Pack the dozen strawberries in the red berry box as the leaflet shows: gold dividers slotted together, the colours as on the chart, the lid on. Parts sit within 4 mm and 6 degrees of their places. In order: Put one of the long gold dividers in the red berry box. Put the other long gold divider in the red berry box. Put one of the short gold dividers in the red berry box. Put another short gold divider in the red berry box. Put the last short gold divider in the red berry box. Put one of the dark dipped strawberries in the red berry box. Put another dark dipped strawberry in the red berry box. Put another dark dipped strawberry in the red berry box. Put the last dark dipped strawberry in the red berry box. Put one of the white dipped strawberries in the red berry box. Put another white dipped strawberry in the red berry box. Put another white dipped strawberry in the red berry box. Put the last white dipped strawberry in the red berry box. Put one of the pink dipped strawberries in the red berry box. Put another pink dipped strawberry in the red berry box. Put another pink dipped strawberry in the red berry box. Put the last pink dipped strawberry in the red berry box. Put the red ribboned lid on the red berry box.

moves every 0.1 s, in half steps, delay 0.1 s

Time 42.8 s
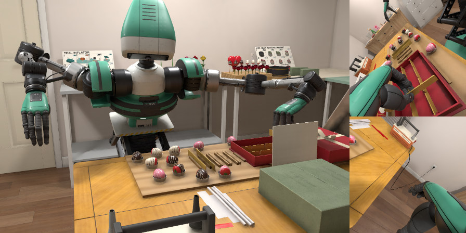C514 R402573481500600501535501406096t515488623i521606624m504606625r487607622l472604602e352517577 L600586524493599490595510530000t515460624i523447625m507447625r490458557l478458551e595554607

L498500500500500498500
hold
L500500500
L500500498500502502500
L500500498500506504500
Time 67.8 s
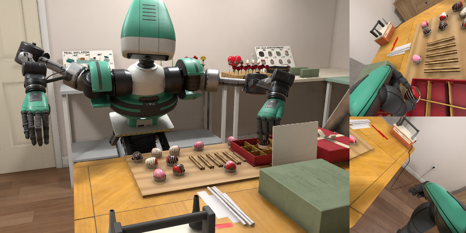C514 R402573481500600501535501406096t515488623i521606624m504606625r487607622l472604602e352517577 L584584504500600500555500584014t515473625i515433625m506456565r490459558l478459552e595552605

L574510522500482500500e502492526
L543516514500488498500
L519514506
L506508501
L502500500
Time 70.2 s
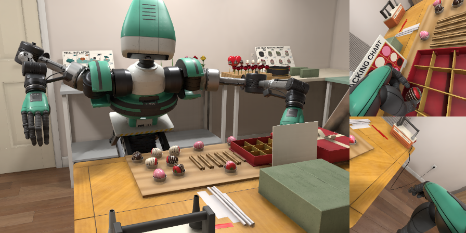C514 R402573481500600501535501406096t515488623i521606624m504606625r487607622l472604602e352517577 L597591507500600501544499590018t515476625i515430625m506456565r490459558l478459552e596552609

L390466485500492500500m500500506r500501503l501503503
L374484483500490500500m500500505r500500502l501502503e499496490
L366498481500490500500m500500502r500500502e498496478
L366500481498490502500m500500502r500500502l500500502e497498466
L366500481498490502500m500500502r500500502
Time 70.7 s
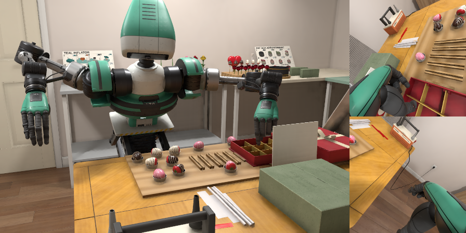C514 R402573481500600501535501406096t515488623i521606624m504606625r487607622l472604602e352516577 L568585503501600501537499593019t515477625i515430625m507457572r490459562l479462557e595551605

L366500481500488502500r500500502l500500502
L364498481500490500500r500500502
L364500481500490500500r500500502
L366498481500490500500l500499501e470500410
L366498481500488500500e462496405
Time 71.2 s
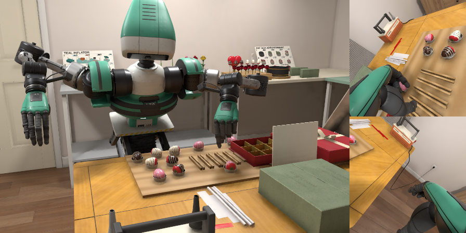C514 R402573481500600501535501406096t515488623i521606624m504606625r487607622l472604602e352517577 L534585499501600501528499596019t515477625i515430625m507457574r490459565l478462559e591553586

L366498481498488500500e452496402
L372504483498490502500e442500405
L393516487500492502500e445504422
L419526491500494500500
L455532496
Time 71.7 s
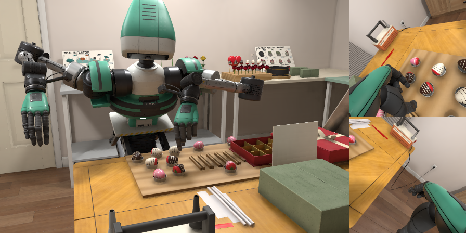C514 R402573481500600501535501406096t515488623i521606624m504606625r487607622l472604602e352516577 L504587495501600501520499598019t515477625i515430625m507457574r490459566l478461560e578553565

L484530497
hold
L500506502
hold
hold
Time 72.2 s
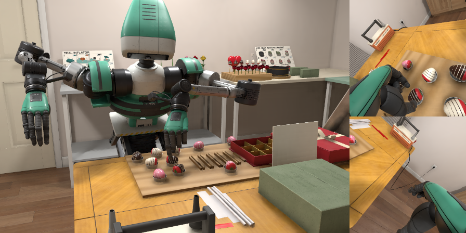C514 R402573481500600501535501406096t515488623i521606624m504606625r487607622l472604602e352516577 L500592494501600500519499598019t515477625i515430625m507457574r490459566l478461560e577555564

hold
L500514500500498500500
L500528500
L500524500500498500500
L500508500
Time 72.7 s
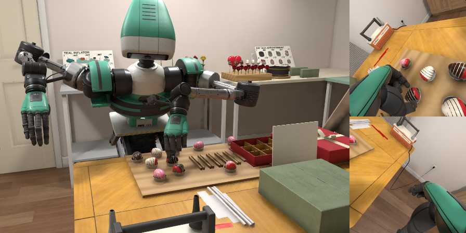C514 R402573481500600501535501406096t515488623i521606624m504606625r487607622l472604602e352517577 L500596494501600501518499598019t515477625i515430625m507457574r490459566l478461560e577557564

hold
hold
L500500500t500494500i500505500
hold
Li500505500
Lt500497499i500503499
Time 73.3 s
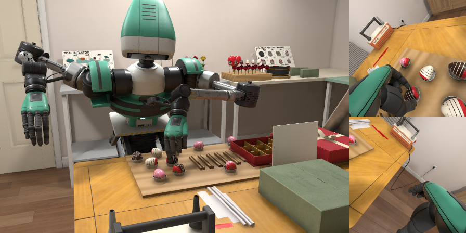C514 R402573481500600501535501406096t515488623i521606624m504606625r487607622l472604602e352516577 L500596494501600500517500598014t515474625i515432626m507457574r490459566l478461560e576557564

Lt501493498i501507498m500500498r500500498l501500498
Lt501492498m500500497r500500497
L500490500i501508498m500500497l501500497
L500474500m500500497r500500497
L514452505m500500497r500500497l501500497
L539436511500504500500m500500497
L574442520500508500500m500500497r500500497l500500498e547472554
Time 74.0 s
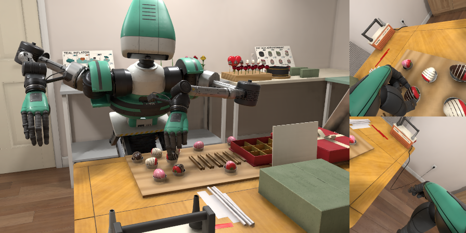C514 R402573481500600501535501406096t515488623i521606624m504606625r487607622l472604602e352517577 L501590495501600500518500598013t515474624i515433625m507457569r490459561l479461555e579554566

L605466529500510500500e561484585
L623488536500512500500m500499498r500499498l500499498e563496607
L630498537502512502500e556500614
L629500535502512500500e544496613
L629502535502512500500m500500499r500499499l500499499
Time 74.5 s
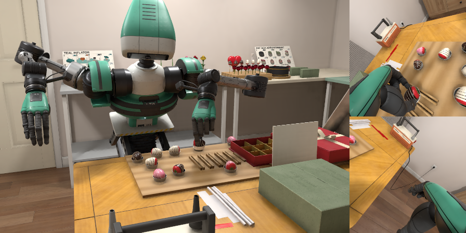C514 R402573481500600501535501406096t515488623i521606624m504606625r487607622l472604602e352517577 L529584502500600500527500596014t515474624i515433625m507456565r490459558l479460553e593552591

L629498535500514500500
L630502537500514500500
L629498535500512500500
L625500534502512500500
L615502532502512500500
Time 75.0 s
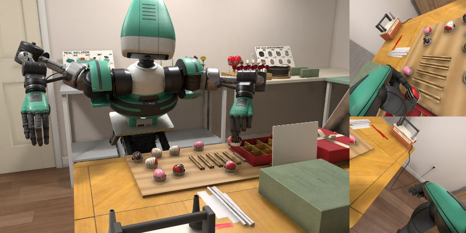C514 R402573481500600501535501406096t515488623i521606624m504606625r487607622l472604602e352516577 L562584511499600500538500593014t515474624i515433625m507456565r490458558l478459552e596550614

L599506528502510500500
L572510520500508498500
L541516511500504498500
L518514504
L506508503
